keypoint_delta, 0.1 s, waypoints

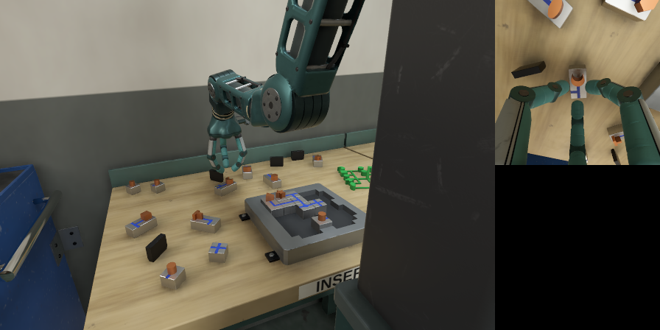R -72 288 755, 1 100 0, 22 0 -97, 26, tips 0 -22 152, 18 11 152, -18 11 152. Base. Camera 366, -2 36 93, 100 5 0

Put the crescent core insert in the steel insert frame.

R500515500501500496499500504t500500500i499500500m500500500 B500500500
